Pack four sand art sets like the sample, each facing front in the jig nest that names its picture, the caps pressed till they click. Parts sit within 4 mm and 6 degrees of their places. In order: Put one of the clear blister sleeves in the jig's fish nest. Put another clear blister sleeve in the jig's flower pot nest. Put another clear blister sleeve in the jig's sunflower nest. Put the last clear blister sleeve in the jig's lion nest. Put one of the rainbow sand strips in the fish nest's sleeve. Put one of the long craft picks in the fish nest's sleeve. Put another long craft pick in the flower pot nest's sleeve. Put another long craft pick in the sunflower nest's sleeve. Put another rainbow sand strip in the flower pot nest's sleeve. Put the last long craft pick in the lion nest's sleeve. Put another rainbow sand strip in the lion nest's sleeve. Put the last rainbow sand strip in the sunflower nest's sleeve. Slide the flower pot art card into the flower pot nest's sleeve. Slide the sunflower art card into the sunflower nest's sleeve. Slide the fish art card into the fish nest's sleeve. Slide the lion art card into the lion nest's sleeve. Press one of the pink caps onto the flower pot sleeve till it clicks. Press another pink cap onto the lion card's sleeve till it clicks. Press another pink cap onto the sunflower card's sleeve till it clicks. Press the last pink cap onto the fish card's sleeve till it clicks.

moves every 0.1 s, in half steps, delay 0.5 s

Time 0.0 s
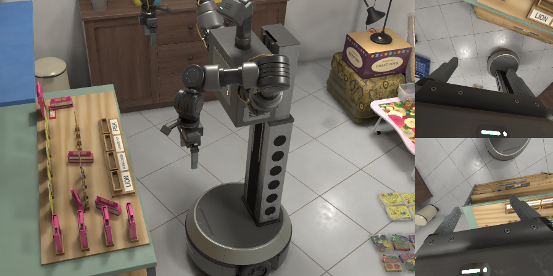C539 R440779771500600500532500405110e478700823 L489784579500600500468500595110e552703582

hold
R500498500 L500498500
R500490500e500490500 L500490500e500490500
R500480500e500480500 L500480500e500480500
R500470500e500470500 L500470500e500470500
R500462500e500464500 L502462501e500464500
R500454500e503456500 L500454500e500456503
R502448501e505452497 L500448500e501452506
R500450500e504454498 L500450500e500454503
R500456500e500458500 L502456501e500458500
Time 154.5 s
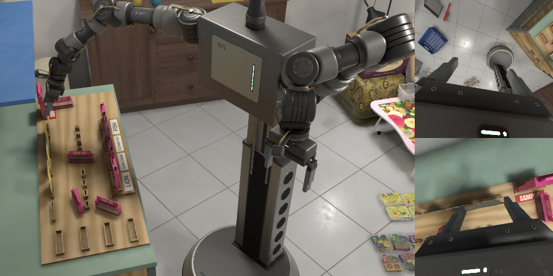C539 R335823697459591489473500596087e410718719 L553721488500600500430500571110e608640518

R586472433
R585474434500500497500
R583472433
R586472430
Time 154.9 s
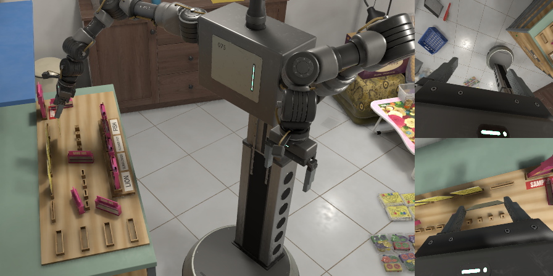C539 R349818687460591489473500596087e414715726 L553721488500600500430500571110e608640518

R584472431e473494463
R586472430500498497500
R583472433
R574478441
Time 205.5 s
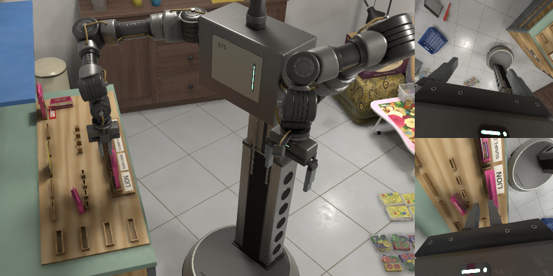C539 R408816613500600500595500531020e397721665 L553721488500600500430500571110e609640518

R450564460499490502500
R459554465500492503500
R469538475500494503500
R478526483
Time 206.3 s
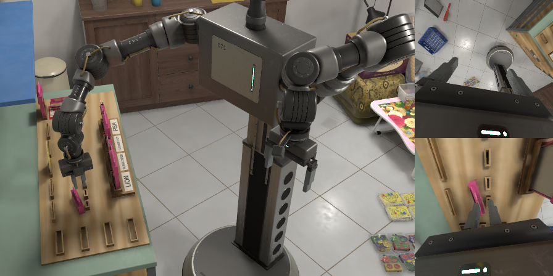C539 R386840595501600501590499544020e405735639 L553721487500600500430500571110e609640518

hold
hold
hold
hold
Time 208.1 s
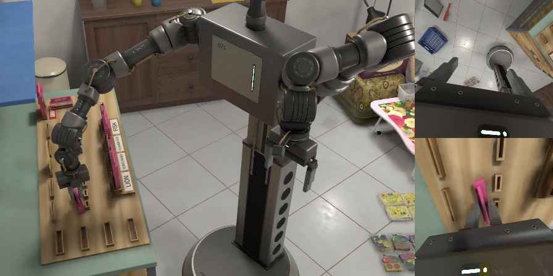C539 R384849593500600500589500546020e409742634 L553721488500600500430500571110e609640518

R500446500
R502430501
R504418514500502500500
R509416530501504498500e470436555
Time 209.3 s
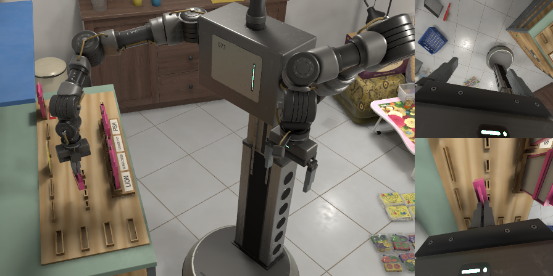C539 R387823602500600500590500543003e399723653 L553721487500600500430500571110e609640518

R530476587501510498500
R526482577501508498500
R518488558500506500500
R512490540500504500500
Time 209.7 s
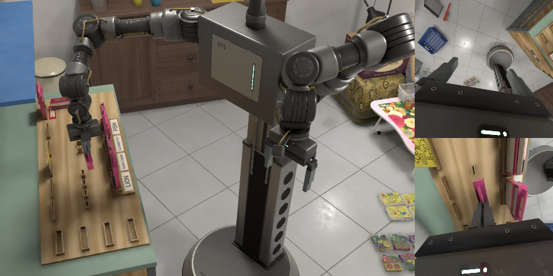C539 R394816626500600500594500534003e397718682 L553721488500600500430500571110e609640518

R507494521
hold
hold
hold
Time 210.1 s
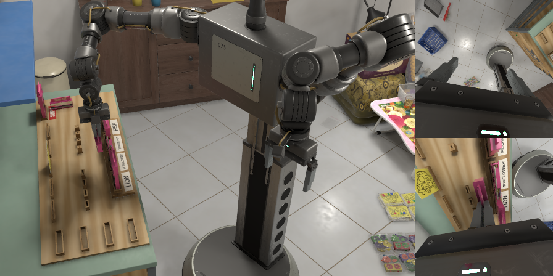C539 R400812642500600500596500529003e400716696 L553721488500600500430500571110e609640518

hold
hold
hold
hold
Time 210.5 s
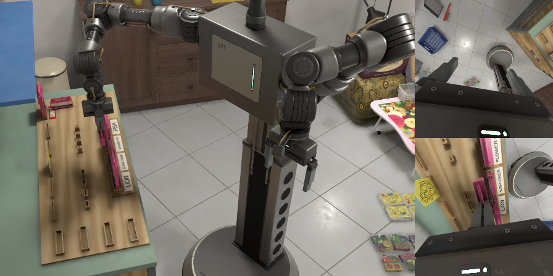C539 R401810647500600500596500527003e401715701 L553721488500600500430500571110e609640518

hold
R509500502
R518500506
R524502509500502500500
R522502507
R522502507
R521504506
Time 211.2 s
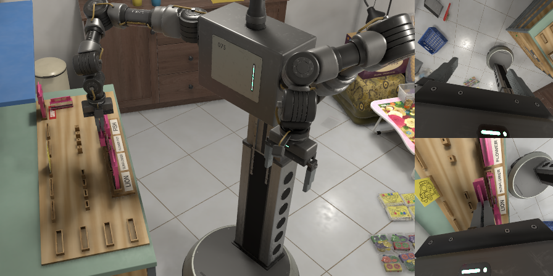C539 R401810647500600500596500527003e401715701 L553721488500600500430500571110e609640518

R513520503
R504534501
R502536501
R500528500e498506493
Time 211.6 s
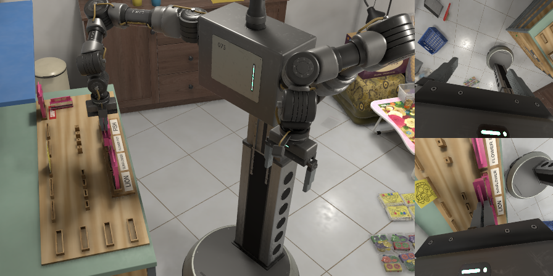C539 R406811648500600500596500526003e402716703 L553721488500600500430500571110e609640518

R500524500
R500520500
R500512500
hold
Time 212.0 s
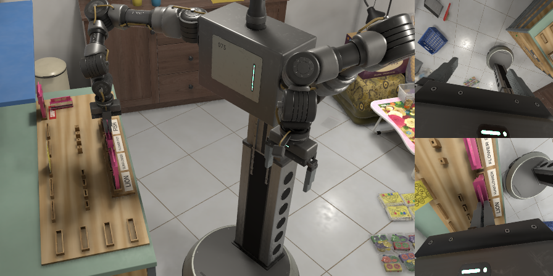C539 R408815649500600500596500526003e402718702 L553721488500600500430500571110e609640518

hold
hold
R500508500
R500514500
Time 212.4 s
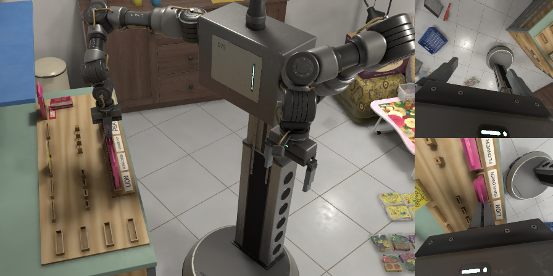C539 R408820649500600500596500526003e402720700 L553721488500600500430500571110e609640518

R502516501
R500514500
R500516500
R500520500
hold
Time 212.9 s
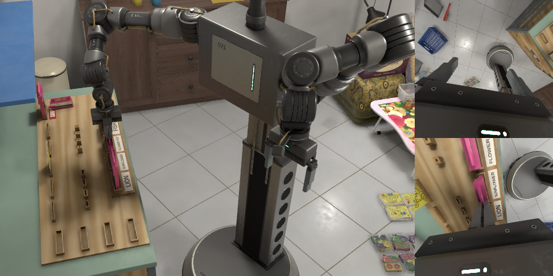C539 R408821649500600500596500526003e402720700 L553721488500600500430500571110e609640518

hold
R499508502
R499500502500500497517
hold
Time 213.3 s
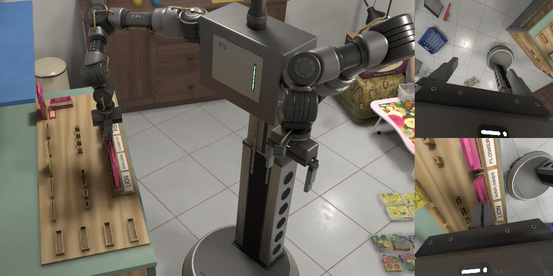C539 R408822649500600500596500526003e402721700 L554721488499600500430500571110e609640518

R500498500
hold
hold
R500500500
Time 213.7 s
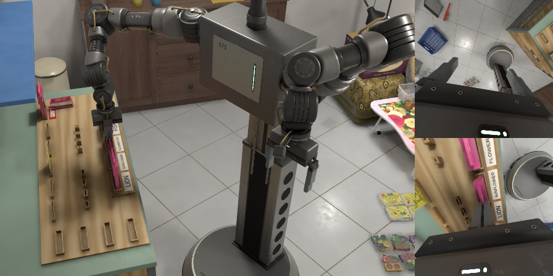C539 R408822649500600500596500526003e402721700 L553722488500600500430500571110e609640518

R500500500
R500494500
R500486500
R500476500
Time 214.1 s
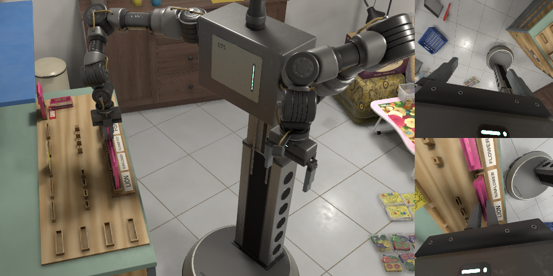C539 R408822649501600500596499526020e402721700 L553721488500600500430500571110e609640518

R500470500
R502468501
R500468500
R500474500
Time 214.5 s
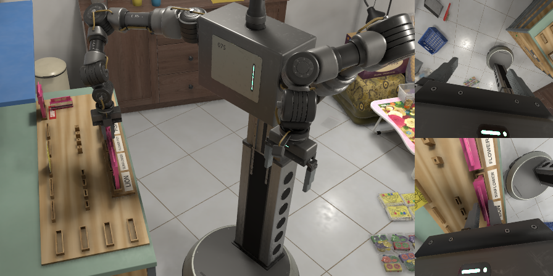C539 R408821649501600500596499526020e402720700 L553721488500600500430500571110e609640518

R500480500
R500488500
R500494500
hold
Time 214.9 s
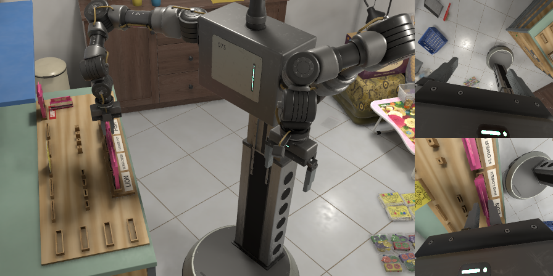C539 R408814649501600500596499526020e402717702 L553721488500600500430500571110e609640518

hold
hold
B499500497
B497500488
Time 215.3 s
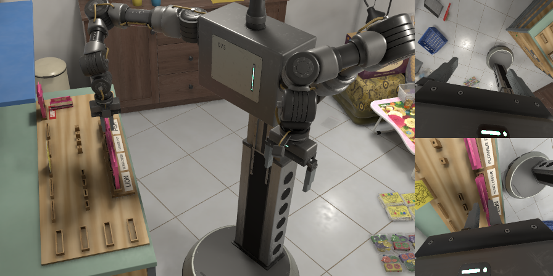C539 R408811649501600500596499526020e402716703 L553721488500600500430500571110e609640518

B493500474
R501500506 L499498504 B489500461
B486501450
L498496506 B483501439
B481501432
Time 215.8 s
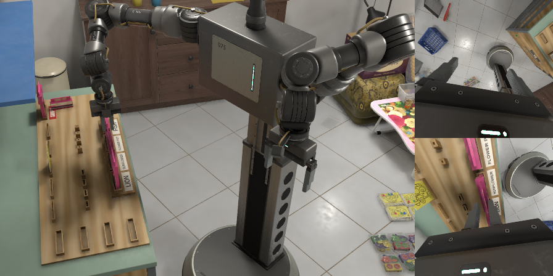C539 R408811650501600500597499526020e402716703 L552721488500600500430500571110e608640518

R502500501 B479501427
B478502423
R502498501 B478502422
L502500501 B479502424
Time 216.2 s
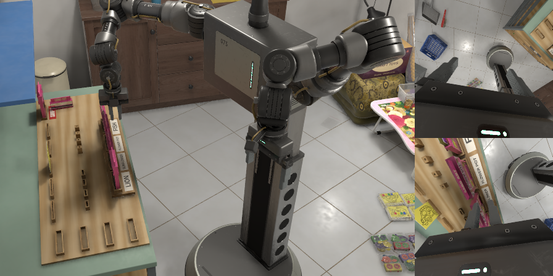C539 R415811671501600500599499513020e413716721 L537721492500600500439500580110e599640515

B480501430
B482501436
L501502496 B484501445
R499500494 B487501454
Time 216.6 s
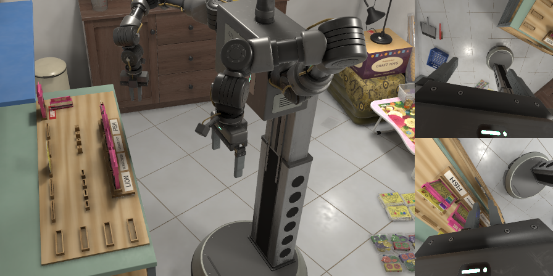C539 R433811705501600500600499491020e441716754 L512721504500600500458500591110e578640513

B490501468
L502500497 B494500481
R497500498 B500500492
B510500490
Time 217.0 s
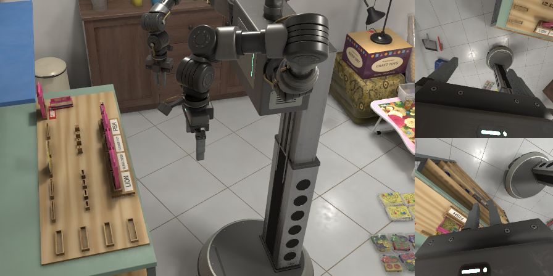C539 R458811736501600500595499470020e483716784 L491721521500600500479500598110e554640516

R495500496 B524500479
R494502501 B538499465
L482504504 B549498455
B557498448
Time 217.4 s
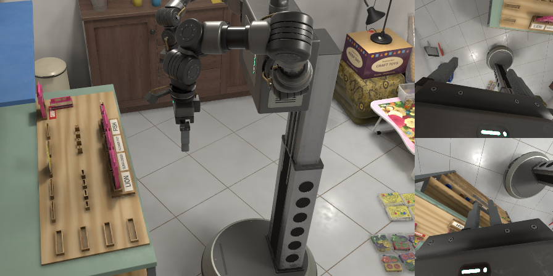C539 R467811743500600500593499463020e494716789 L486721527500600500486500599110e548640517

R495504503500500500500 B560497445
B558497445
R507498501 B554498450
B546498459
